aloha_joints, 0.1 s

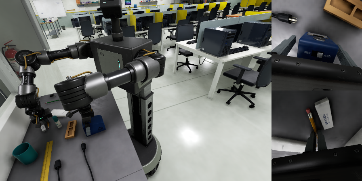R joints 96 19 -135 87 -70 5 -99, 521 -334 15, -10 -37 -92, 96 -27 0, 7. L joints 95 -7 -113 115 -67 -15 5, 381 -23 54, 16 -8 -98, -43 -90 0, 110. Torso joints 787. Base. Camera 571 580 673, -61 -55 -57, -64 77 -6
[1.658, -0.129, -1.977, 2.006, -1.169, -0.268, 0.087, 1.00, 1.676, 0.339, -2.351, 1.520, -1.228, 0.082, -1.720, 0.06, 0.787, 0.000, 0.000, 0.000]

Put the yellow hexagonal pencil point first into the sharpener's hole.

[1.659, -0.129, -1.976, 2.004, -1.169, -0.266, 0.087, 1.00, 1.674, 0.338, -2.352, 1.517, -1.227, 0.081, -1.721, 0.00, 0.787, 0.000, 0.000, 0.000]
